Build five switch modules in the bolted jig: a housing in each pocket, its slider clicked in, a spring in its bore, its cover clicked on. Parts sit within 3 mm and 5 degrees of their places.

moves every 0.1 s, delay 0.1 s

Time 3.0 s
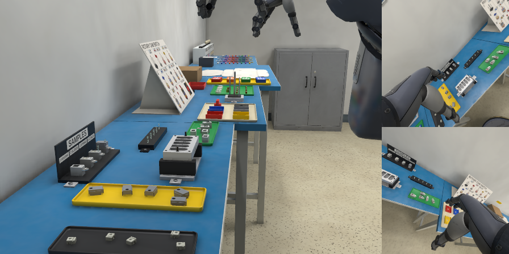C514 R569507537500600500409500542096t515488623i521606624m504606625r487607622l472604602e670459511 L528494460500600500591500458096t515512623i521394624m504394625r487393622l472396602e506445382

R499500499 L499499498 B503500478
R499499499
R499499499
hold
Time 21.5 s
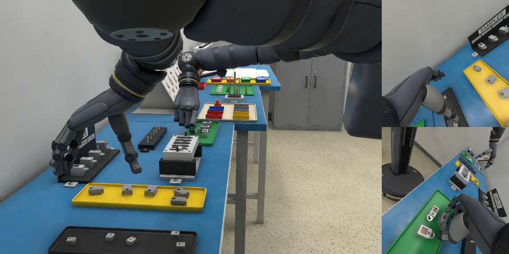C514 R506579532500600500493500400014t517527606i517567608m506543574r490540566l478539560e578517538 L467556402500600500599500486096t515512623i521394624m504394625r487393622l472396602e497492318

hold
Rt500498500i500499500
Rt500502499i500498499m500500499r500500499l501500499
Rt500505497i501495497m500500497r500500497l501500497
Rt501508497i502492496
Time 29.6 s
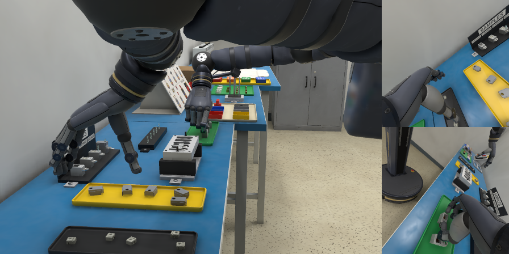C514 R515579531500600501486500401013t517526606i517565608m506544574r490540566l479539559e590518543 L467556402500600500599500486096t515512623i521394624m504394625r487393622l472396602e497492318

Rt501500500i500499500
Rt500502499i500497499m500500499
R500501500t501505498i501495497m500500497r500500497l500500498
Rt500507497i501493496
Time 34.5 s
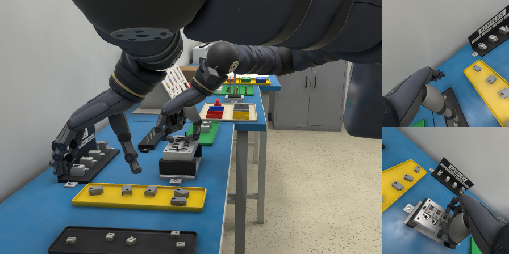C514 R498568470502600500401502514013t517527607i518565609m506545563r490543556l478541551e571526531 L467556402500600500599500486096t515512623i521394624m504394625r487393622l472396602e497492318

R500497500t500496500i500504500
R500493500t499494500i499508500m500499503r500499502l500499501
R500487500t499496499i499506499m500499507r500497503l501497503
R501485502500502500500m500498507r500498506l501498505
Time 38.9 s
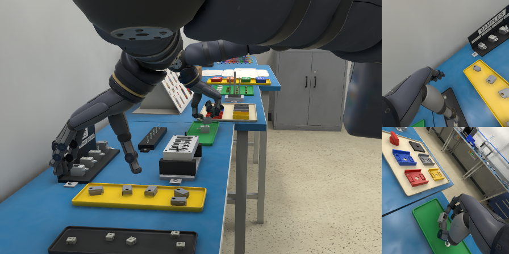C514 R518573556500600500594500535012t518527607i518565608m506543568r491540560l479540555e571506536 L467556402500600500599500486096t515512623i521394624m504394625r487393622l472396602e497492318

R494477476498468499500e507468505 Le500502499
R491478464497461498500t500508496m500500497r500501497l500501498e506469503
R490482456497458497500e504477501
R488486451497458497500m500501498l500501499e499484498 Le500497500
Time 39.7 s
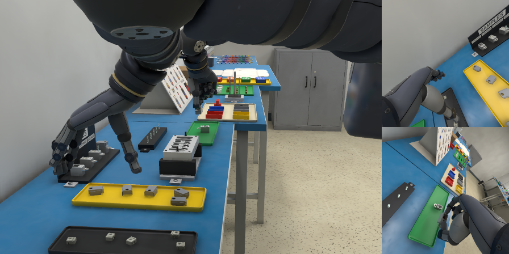C514 R510559522509600499506500600013t517527607i518565608m506544563r490542556l478541551e570488535 L467556402500600500599500486096t515512623i521394624m504394625r487393622l472396602e497491318

R487497447500458497500e488490490
R487499447500458497500e486491488
R488500448501458497500e487499490
R488500449501458498500
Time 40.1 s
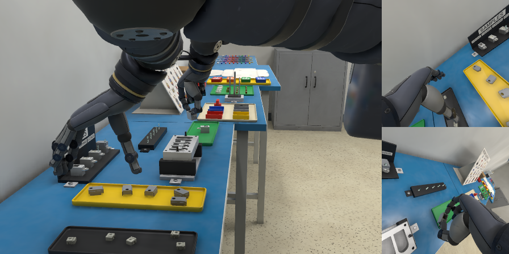C514 R504558498513599507444501583013t517527607i518565609m506545563r490543556l478541551e564486530 L467556402500600500599500486096t515512623i521394624m504394625r487393622l472396602e497491318

R489500455501458498500
R491501461502459498500
R494505471502465499500e498499498
R496510480501473500500e500501500
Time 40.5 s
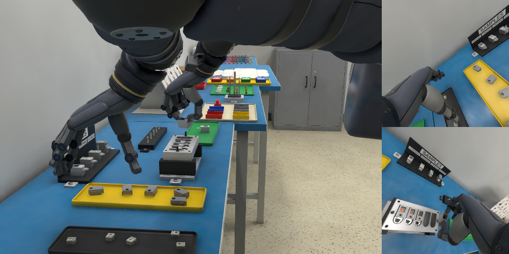C514 R500558480508598517406502535013t517527607i518565609m506545563r490543556l478541551e561486528 L467556402500600500599500486096t515512623i521394624m504394625r487393622l472396602e497491318

R498512490500485500500
R499511497
hold
R500502501
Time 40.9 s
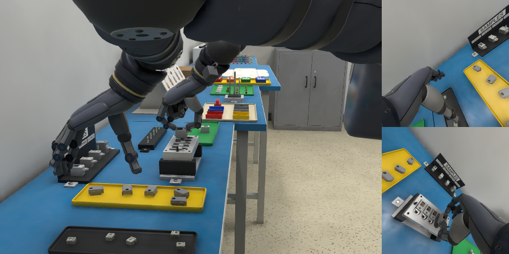C514 R499563476505598519401502516013t517527607i518565609m506545563r490543556l478541551e561487528 L467556402500600500599500486096t515512623i521394624m504394625r487393622l472396602e497492318

hold
hold
hold
R501501500499499502500
R501502500499498503500
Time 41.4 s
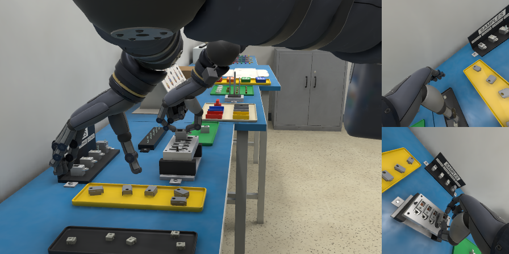C514 R499563476505598519401502516013t517527607i518565609m506545563r490543556l478541551e561488529 L467556402500600500599500486096t515512623i521394624m504394625r487393622l472396602e497492318

R501503499
R500503498499499500500
R500504499497500500500
R500504501494500501500
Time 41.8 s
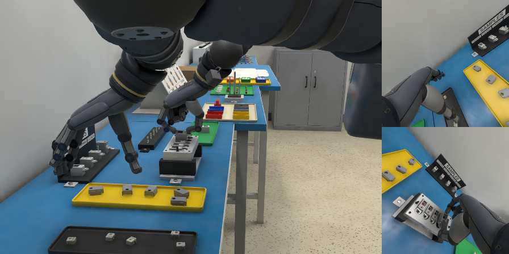C514 R499564475502598517401500514013t517527607i518565609m506545563r490543556l478541551e562489529 L467556402500600500599500486096t515512623i521394624m504394625r487393622l472396602e497492318

R500504503492500502500
R500505504490500502500
R500505504490500501500
R500505503492500501500
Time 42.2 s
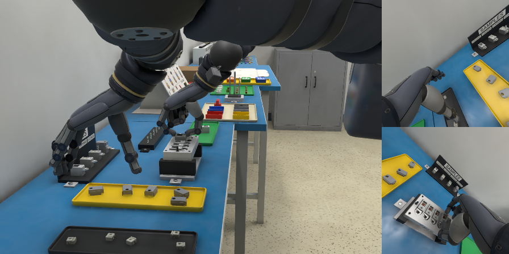C514 R499567476500600504401500515013t517527607i518565609m506545563r490543556l478541551e568493534 L467556402500600500599500486096t515512623i521394624m504394625r487393622l472396602e497492318

R500505501495500501500
R500505500497500500500
hold
hold
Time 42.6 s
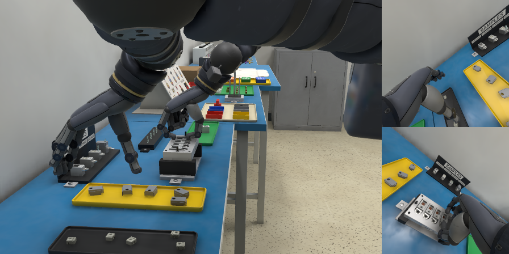C514 R499568476500600497401500515013t517527607i518565609m506545563r490543556l478541551e570495536 L467556402500600500599500486096t515512623i521394624m504394625r487393622l472396602e497492318

Rt501505498i501493497
R500501500500499500500t500502499i500498499
Rt500499500i500501500
R500500500500500500500t500497500i500503500
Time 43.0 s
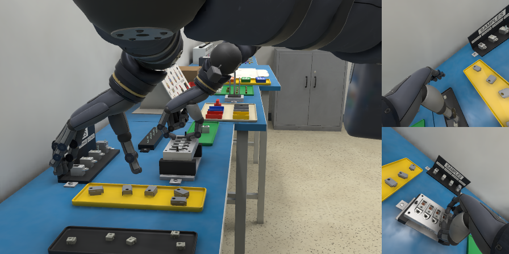C514 R499569476500600497401500514013t518527607i518565609m506545563r490543556l478541551e570496536 L467556402500600500599500486096t515512623i521394624m504394625r487393622l472396602e497492318

R500497500500501500500t499496500i500504500
R500492500t499494500i499507500m500499502r500499501l500499501
R500487500t499497499m500499505r500499502l500499504e501489500
R501485502i499503499m500500506r500498506l500499503
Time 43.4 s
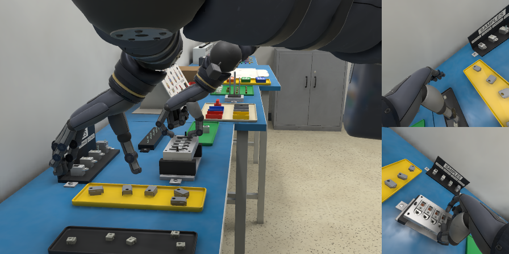C514 R498565476500600497401500515021t517522607i517571609m506544565r490542557l478541552e570493536 L467556402500600500599500486096t515512623i521394624m504394625r487393622l472396602e497491318

R503491512500499500500m500500506r500499504l501499506
R506498525500498500500m500500506r500498506
R510501539501498500500m500499505r500499505l501499504
R512501547501497500500l500500502e540496518
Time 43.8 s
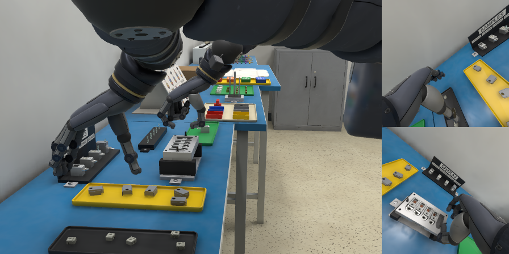C514 R501563486500600498401500512021t516522606i517572608m506544572r490540564l479539558e579492541 L467556402500600500599500486096t515512623i521394624m504394625r487393622l472396602e497491318

R514500553500497500500l500500501e545495517
R514500556500497500500m500500501r500500501e545497514
R514502557501497500500
R514505557501497500500
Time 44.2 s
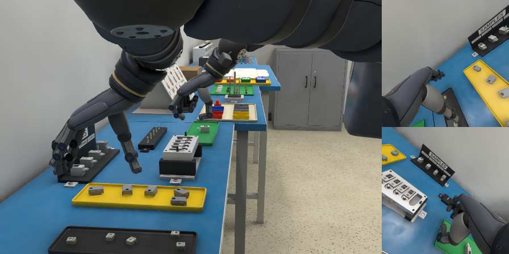C514 R507564510500600499400500508021t516522606i517572608m506544574r490540566l479539559e598491547 L467556402500600500599500486096t515512623i521394624m504394625r487393622l472396602e497491318

R514507556501497500500
R514510554501497500500
R512512547501497500500e518502501
R510515539501497499500
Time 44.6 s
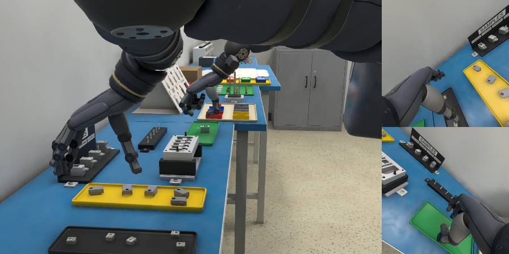C514 R513568534500600499400500503021t516522606i517572608m506544574r490540566l479539559e611493549 L468556402500600500599500486096t515512623i521394624m504394625r487393622l472396602e497492318

R507515530
R505516522501498500500
R503514513
R502511506
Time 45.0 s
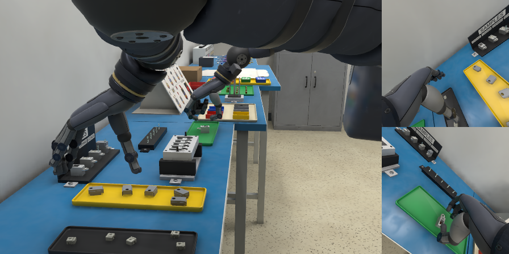C514 R515575544500600500400500500021t516522606i517572608m506544574r490540566l479539559e612495549 L467556402500600500599500486096t515512623i521394624m504394625r487393622l472396602e497492318

R501506501
hold
hold
hold
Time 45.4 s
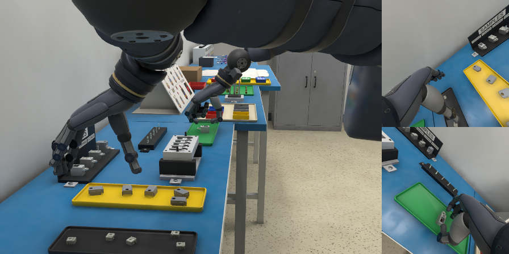C514 R515576544500600500400500501021t516522606i517572608m506544574r490540566l479539559e612496549 L467556402500600500599500486096t515512623i521394624m504394625r487393622l472396602e497492318

R500503499
R500506498t501504500i501496500
R501506499t501505500i501495500
R501505500
Ri500495500
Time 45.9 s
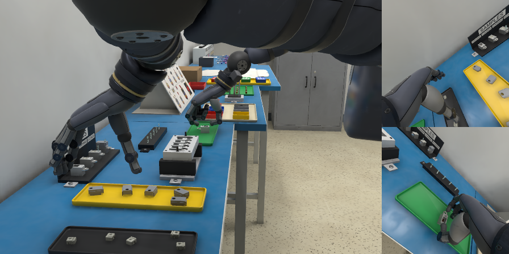C514 R515578544500600500400500500016t517525606i518568608m506544574r490540566l479539559e612497549 L467556402500600500599500486096t515512623i521394624m504394625r487393622l472396602e497492318

Ri500495500
Rt500502500i500495500
Rt500498500i500499500
Rt500502499i501497498m500500499r500500499
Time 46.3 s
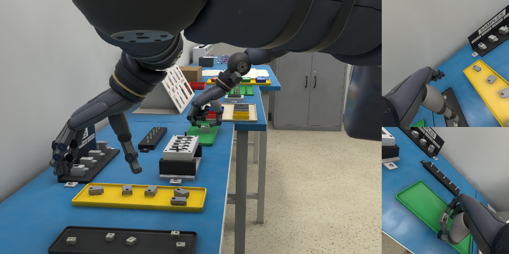C514 R515579544500600500400500501013t517526607i517564608m506544574r490540566l479539559e612497549 L467556402500600500599500486096t515512623i521394624m504394625r487393622l472396602e497492318

Rt500505498i501495497m500500497r500500497l500500497
Rt500509497i501492496l501500497
Rm500500497r500500497 Li499500500m500507500r500502500
Rm500500497r500500497l501501498 Li497500500m500533494r500520501l501508504
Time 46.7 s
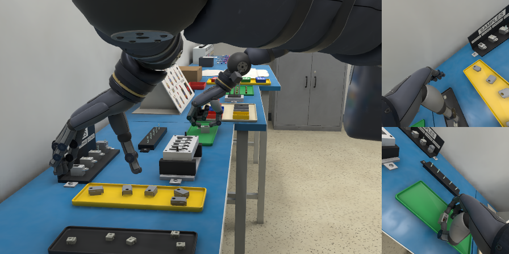C514 R515579544500600500400500500012t517527607i517565608m506544571r490540563l479539557e612497549 L467556402500600500599500486096t515512623i521394624m504394625r487393622l472396602e497492318

Rm500500497l501500498 Li495500500m501556473r501552487l503537506
Rm500500497r500500497l500500498 Li495500500m502552456r502563457l507561486
Rm500500497r500500497l500500498 Lm502529460r502544447l507555457
Lm501509477r502516459l505528452
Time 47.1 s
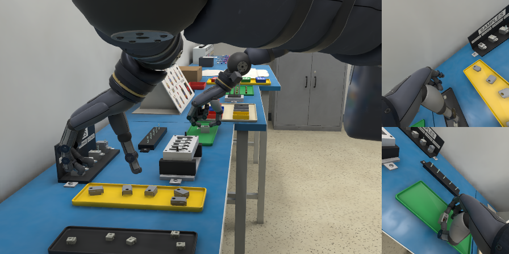C514 R515579544500600500400500500012t517527607i517565608m506544568r490540560l479540554e612497549 L467556402500600500599500486073t515512623i516395624m505453592r489455596l475447601e497492318

Rm500500497r500501498l500501498 Lm501503491r501502486l501504471
Lm500501494r500500498l500499491
Lm500500496r500500498l500500498
Rm500501498r499501499l500501499 Lr500499496l500500498
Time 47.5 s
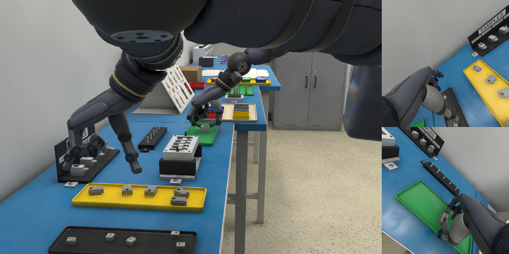C514 R515579544500600500400500501012t517527607i517565608m506544565r491541558l479541552e612497549 L467556402500600500599500486072t515512623i515395624m506457575r490461570l479461561e497492318

hold
hold
Rr500501499
hold
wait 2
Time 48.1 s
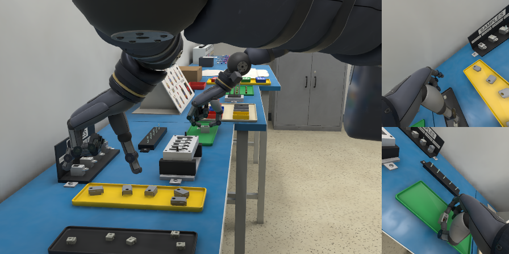C514 R515579544500600500400500501013t517527607i517565608m506545563r490542556l478542551e612497549 L467556402500600500599500486072t515512623i515395624m506457574r490460566l479461559e497492318

R500497500 L503500497500510500500t500498500i500504501
R500492500 L506500493500522500500t500490501i500516501
R500487499 L510500488500533500500t500488501i500517498e530507464
R500484499500499500500 L513500484500539500500t500487500i500514494e536509462
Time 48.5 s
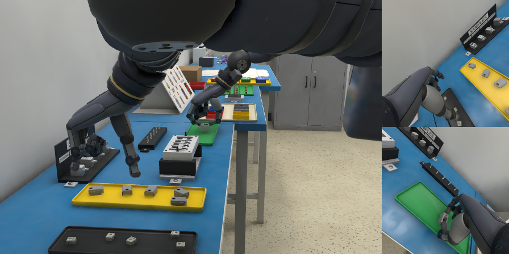C514 R515576544500600500400500501013t517527607i517565608m506545563r490542556l478542551e613496549 L470556399500600499591500458056t515504624i515409625m506457574r490460566l479461559e504494309

R500484498501491500500 L515501482500539500500t500488494i501513483
R499485496501483500500 L517503481500537499500t500487486i501511485
R497485491501475500500 L515508483501536500500t500488484i501510490
R496483484502469500500e495508500 L512515486501536500500t501490487i501510497
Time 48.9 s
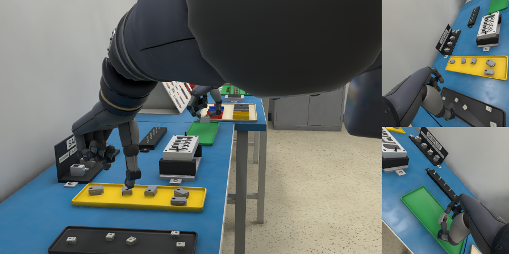C514 R515569541500600501403500477013t517527607i517565608m506545563r490542556l478542551e613495549 L477558391500600500554500416032t516487613i516424608m506457574r490460566l479461559e519499297

R495483479502465501500 L510521487500536500500t501488494i501511500
R494485474502463501500 L508523490500537500500t501490498i500505500
R492487471502462502500 L506525493500538500500t501491500i500502500e485495509
R492489468502460502500 L504525495500540500500t500497499i501505498m500500499r500500499l500500499e476493516
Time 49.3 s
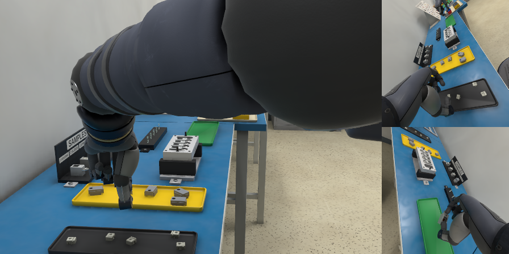C514 R512562531496600504429500430013t517527607i517565608m506545563r490542556l478542551e606497549 L481568387500600500502500400016t517475607i517432608m506457574r490460566l479461559e518500297

R492491466501458502500 L503523497500541500500t500504500i501502500m500499500r500500501l500500501e472495522
R491493464501457502500 L502520499500537500500t500499500i500502500m500500501r500500501l500500501e473497522
R491494464501457503500 L501515499500529500500t501497500m500500501l500500501e478498520
R491496464500457503500 L500510499500517500500
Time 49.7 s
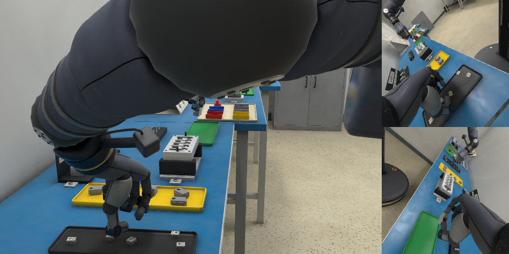C514 R508559515491600501485500401013t517527607i517565608m506545563r490542556l478542551e590498545 L481577386500600500450500413013t517474607i518435608m506457575r490460567l478461560e507498306

R492497464500457503500 L501507500t501496498i501505498m500500499r500500499l500500499
R492498463500457502500 L501504500t501489495i502512494m500500497r500500497l501500497
R491500463500458502500e455502475 Lt500499500i500499500m500499500r500500499l501500500
R490501464499458502500e455497471 Li499495502m500500501
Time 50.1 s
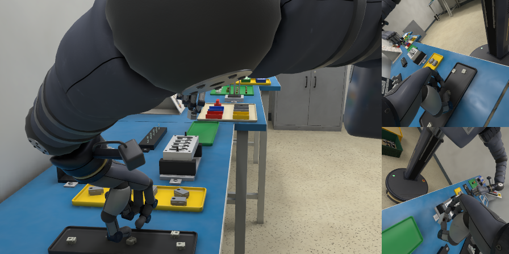C514 R505558498488599494548500413013t517527607i517565608m506545563r490542556l478542551e570500536 L482579386500600500446500416001t518466604i519443604m506457573r490460565l479461558e505499308

R491500466498457502500e456495467 Lt499505503
R492500469498457502500e460497466 Lr500500501
R493501473498458502500e465499466
R494506481498464501500e473501470 Lt500501500
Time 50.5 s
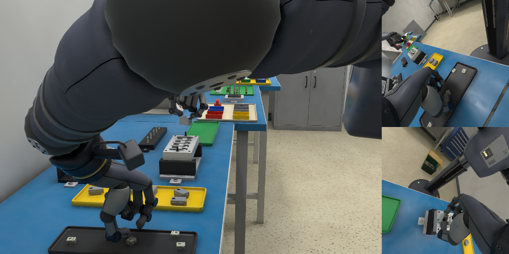C514 R501558484493598484592500460013t517527607i517565608m506545563r490542556l478542551e553499521 L481579386500600500446500416010t517471606i517435608m506457574r490460566l479461560e505499308

R496512489498472500500
R498512495499484500500
R500509498
R501504500500499501500
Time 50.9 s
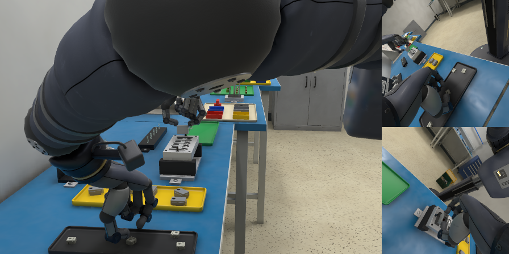C514 R500563481498598481599500486013t517527607i517565608m506545563r490542556l478542551e548501515 L481579386500600500446500416010t517471606i517435608m506457574r490460566l479461560e505499308

hold
hold
hold
Rt500508496i501491497r500501499l500500499
R500501501
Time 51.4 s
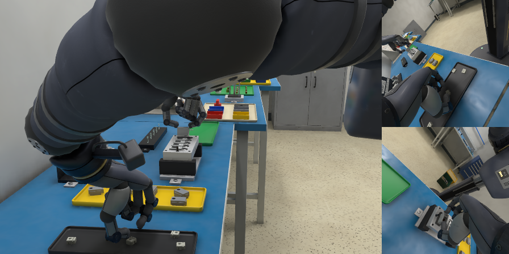C514 R500563481497598481599500486013t517527607i517565608m506545563r490542556l478542551e548501515 L481579386500600500446500416010t517471606i517435608m506457574r490460566l479461560e505499308

R500503501
R500504502
R500504502
R500504501502500500500
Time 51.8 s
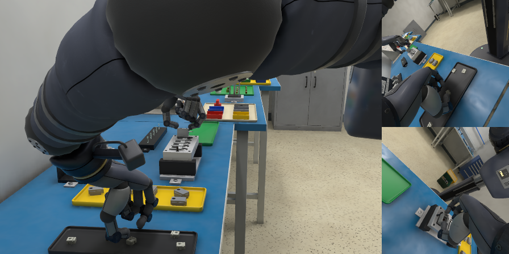C514 R500564482497598481599500486013t517527607i517565609m506545563r490543555l478542551e548502515 L481579386500600500446500416010t517471606i517435608m506457574r490460566l479461560e505499308

R500504499505500500500
R500504497508500499500
R499504497510500499500
R498505497511500499500
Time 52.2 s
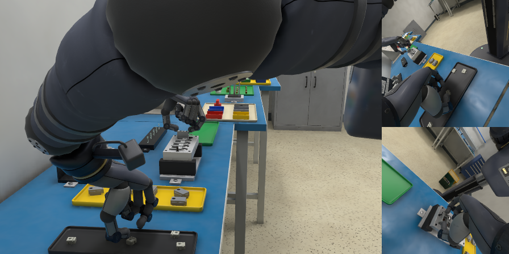C514 R500566482498599489599501486013t517527607i517565609m506545563r490543555l478542551e546502512 L481578386500600500446500416010t517471606i517435608m506457574r490460566l479461560e505499308

R499505498508500499500
R500505499505500499500 L500500500
R500504499
R500502500501500500500
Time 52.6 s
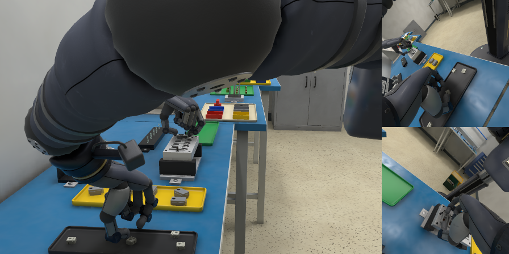C514 R499568481499600500599501486013t517527607i517565609m506545563r490543555l478542550e544502509 L481579386500600500446500416010t517471606i517435608m506457574r490460566l479461560e505499308

hold
hold
L499504501
L498507502500499500500
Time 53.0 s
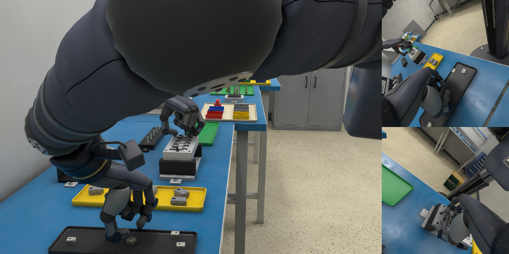C514 R499568481499600501599501486013t517527607i517565609m506545563r490543555l478542551e544502509 L481579386500600500446500416011t517471606i517435608m506457574r490460566l479461560e505499308

L498507502
L500505501t500496500i500504500
L501504500t500495500i500505500
L500503500i501505500
